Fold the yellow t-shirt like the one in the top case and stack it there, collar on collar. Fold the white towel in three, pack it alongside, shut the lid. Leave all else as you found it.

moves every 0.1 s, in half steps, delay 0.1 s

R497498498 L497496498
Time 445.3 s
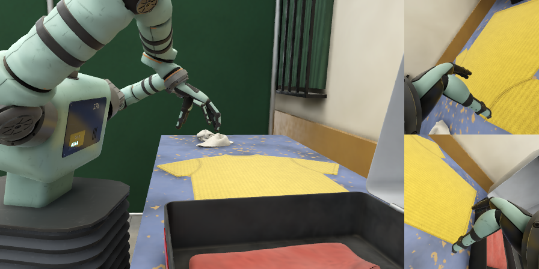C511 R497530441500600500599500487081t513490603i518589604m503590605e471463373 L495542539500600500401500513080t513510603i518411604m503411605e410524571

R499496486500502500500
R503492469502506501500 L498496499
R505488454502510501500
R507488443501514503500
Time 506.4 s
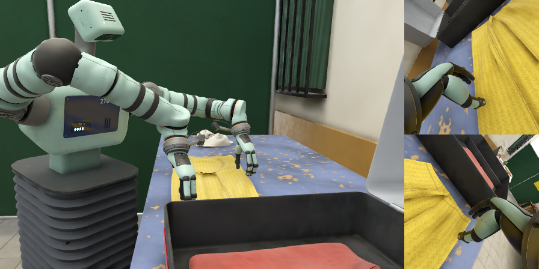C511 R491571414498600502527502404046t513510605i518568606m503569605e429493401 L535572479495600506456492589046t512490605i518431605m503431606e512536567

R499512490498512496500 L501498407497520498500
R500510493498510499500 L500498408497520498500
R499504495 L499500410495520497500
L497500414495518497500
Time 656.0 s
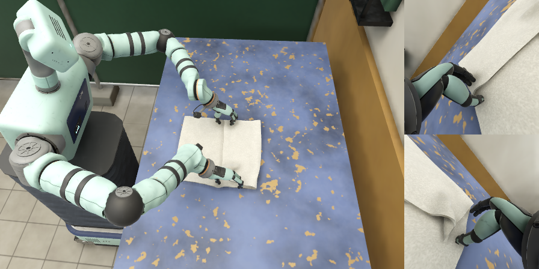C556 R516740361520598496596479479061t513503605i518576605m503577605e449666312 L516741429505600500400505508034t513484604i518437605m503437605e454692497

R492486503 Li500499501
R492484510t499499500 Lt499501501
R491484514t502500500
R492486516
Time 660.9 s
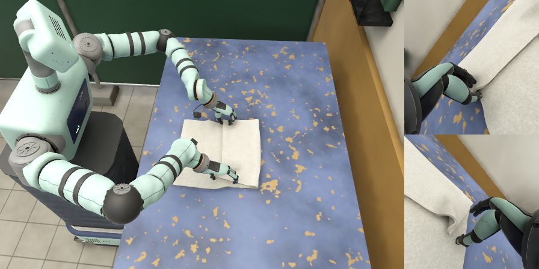C556 R511736366521598495596479479062t512502604i518576605m503577605e449662314 L516741429505600500400505508020t513477604i517443605m503444605e454692497

R499498525
R501502524
R505506519
R508508512
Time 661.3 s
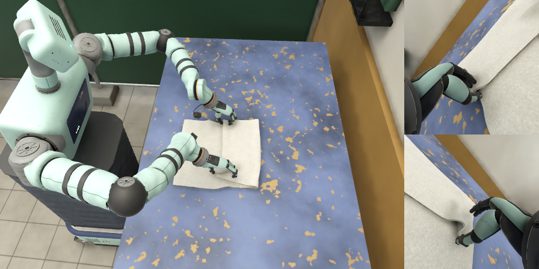C556 R512737371520598495596479479062t512502604i518576605m503577605e451663319 L516741429505600500400505508020t513477604i517443605m503444605e454692497

R509508505
R509506499
R506504496
R505502493
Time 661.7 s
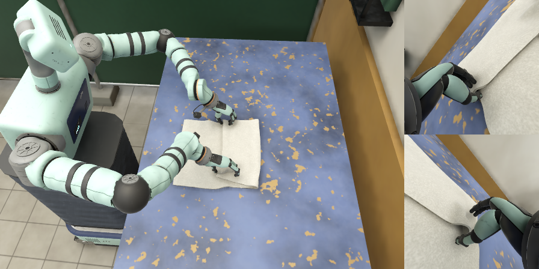C556 R514739372520598495596479479062t512502604i518576605m503577605e452665320 L516741429505600500400505508020t513477604i517443605m503444605e454692497

R505500493
R503498493
R502498490
R501498487t500501500
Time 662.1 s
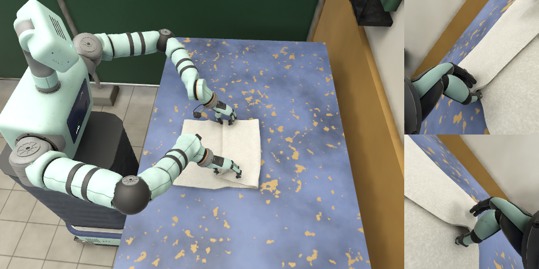C556 R515739370520598496596479479062t513502604i518576605m503577605e452666319 L516741429505600500400505508020t513477604i517443605m503444605e454692497

R499498487
R497498486
R497498486
R499498487
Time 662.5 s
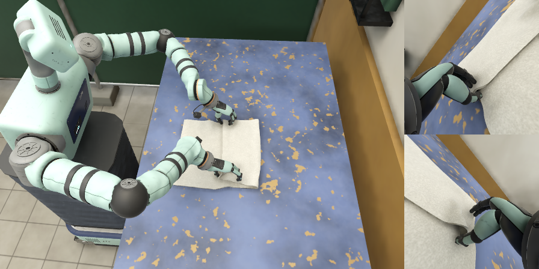C556 R515739367520598496596479479062t513502604i518576605m503577605e451666317 L516741429505600500400505508020t513477604i517443605m503444605e454692497

R499498487
R499496487
R499496487t499500500
R497498486
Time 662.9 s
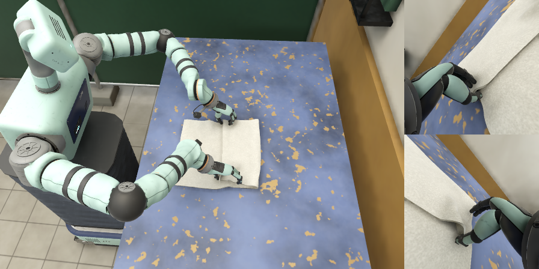C556 R515739364520598496596479479062t513502604i518576605m503577605e450665314 L516741429505600500400505508020t513477604i517443605m503444605e454692497

R497498486
R498498489
R498498489
R499498487
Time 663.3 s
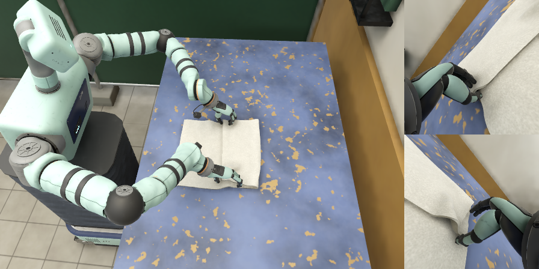C556 R515739362520598496596479479062t513502604i518576605m503577605e449665312 L516741429505600500400505508020t513477604i517443605m503444605e454692497

R499498487t499500500
R498498489
R497496492
hold
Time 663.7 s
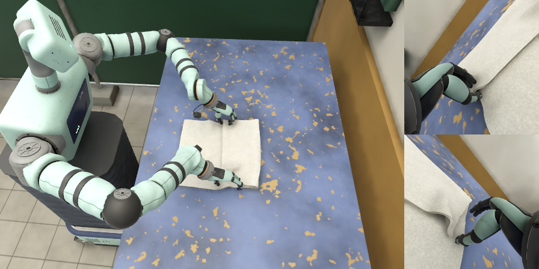C556 R515739359520598496596479479062t513502604i518576605m503577605e448665311 L516741429505600500400505508020t513477604i517443605m503444605e454692497

hold
hold
R496488500499500502500t499501500i500499500m500499500 L497490501
R491478501i501500500 L493480502t500501500m500499500
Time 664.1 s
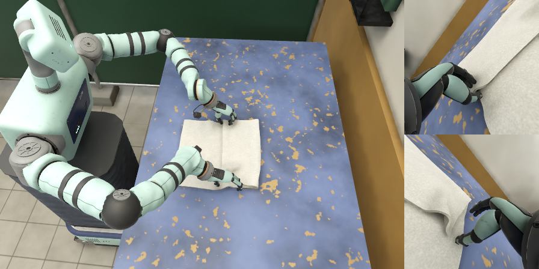C556 R515739359520598495596480479061t513502604i518576605m503576605e447664310 L516740429505600500400505508021t513477604i517443605m503444605e454692497

R482476502501498503500t500507500i500496500m500498500 L487474501t500502500
R475476503t500502500i500498500m500498500 L481472499t500503501i500499500m500499500
R469478503501500503500t501507500i500496500m500497500 L475474499
R464480504500500504500t501514499i500491500m500494500 L470478499m500499500
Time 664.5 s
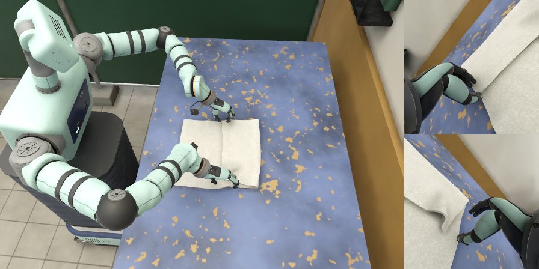C556 R510734359518598496596481480054t513507605i518573605m503574605e446660308 L512736429505600500400505508024t513480605i517442605m503443605e454689499

R461482507500498504500t500502500i500498500m500499500 L467480502e498484510
R457486505500498504500t500496500m500499500 L463482503t500501500i500499500m500498500
R453488506500498504500 L457482501
R450488507500498504500t500498500i500499500m500498500 L455484500i500499500
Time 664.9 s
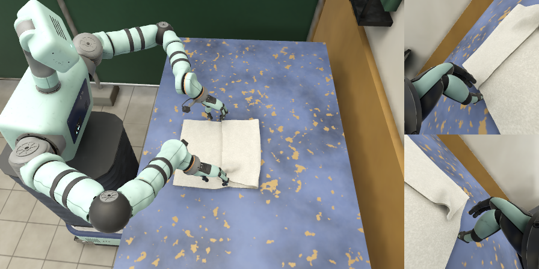C556 R501731360515599497597484481050t513509605i518571605m503572605e443657306 L504732429505600500400505508026t513480605i517441605m503441605e453686502

R450490509500498504500 L455488500
R450492509500498506500t500502500i500498500m500498500 L454490502t500501500i500499500m500499500
R448496506502498507500t500505500i500498500 L452492501
R448498506502498505500t501514498i500491499m500496499 L451496500t500501500i500499500
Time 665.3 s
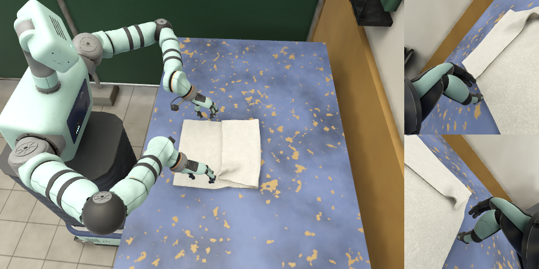C556 R490730362512599498598488483046t513510605i518569605m503570605e441654304 L494730429505600500400505508028t513481605i518440605m503440605e452685505

R450500509500498504500t500501500i500499500m500499500 L452498501i500499500
R450500507500498506500t500510499i500492499m500495500 L455498500t500501500i500499500m500499500
R452502507t499496501i500501501m500498501 L455500500
R455506506500500504500t499498500i500500501 L457504501t500502500i500499500
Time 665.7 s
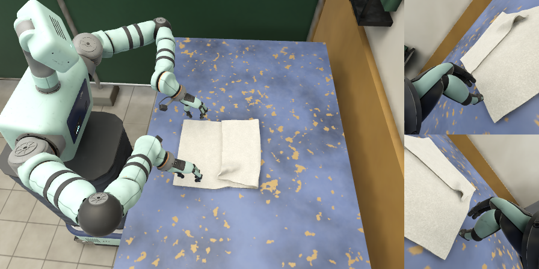C556 R479731364509600498598491484033t513518604i518562605m503565605e441653303 L484730430505600500400505508030t513482605i518439605m503439605e451685506

R457508507502498505500i500502500m500499500 L461506500
R461508507500498504500t500499500i500499499m500498500e504494506 L464508499i500499500m500499500
R466510504500498504500t500501500m500498500e507478520 L468510500
R470512506i500499500m500498500e511474532 L472512500
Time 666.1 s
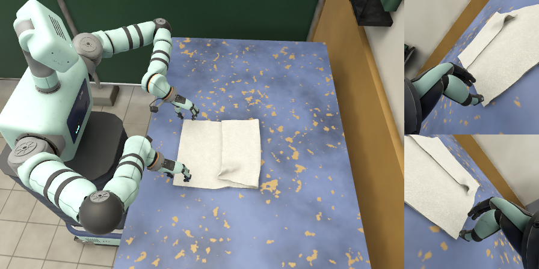C556 R470733365505600499599495485036t512515604i518563605m504564605e441651306 L476733430505600500400505508032t513483605i518438605m503438605e450687507

R476514506500500504500t501506500i500497500e512476535 L478514500
R481512504t500501500i500499500e511476532 L483512500
R489506500e507486520
R496500500
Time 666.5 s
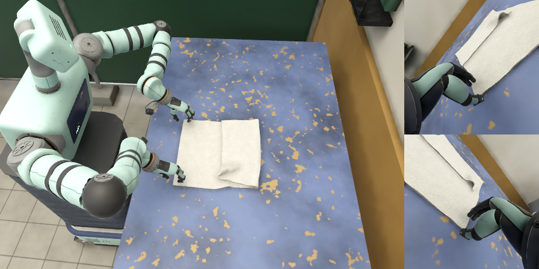C556 R467736366504600499599496485032t513517604i518562605m504563605e443646312 L473736430505600500400505508032t513483605i518438605m503438605e450689507

hold
L498498499
R498498499
R497502501500502500500e506496513 L497502501
R497508501500504500500e510490525 L499508504
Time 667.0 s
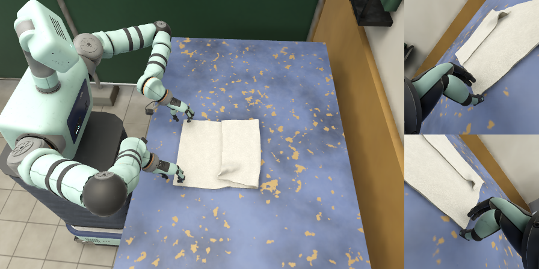C556 R467737366503600499599497485033t513517604i518562605m504563605e444646313 L473736430505600500400505508032t513483605i518438605m503438605e450689507

R499508502499504497500e512492530 L499510504499500497500
R499508502499506497500e512496530 L499510504
R499508504501506498500e512500526 L499508504
R499510504500506500500e511502521 L499510504
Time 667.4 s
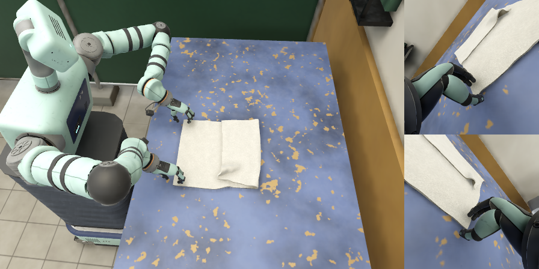C556 R467739366505600499598495481033t513517604i518562605m504563605e446644319 L473739431506600499401506508032t513483605i518438605m503438605e448691508

R499508502500506500500e509502521 L499510504501500498500
R499508502501506498500e511502521 L499508504
Re506504513
L498498499
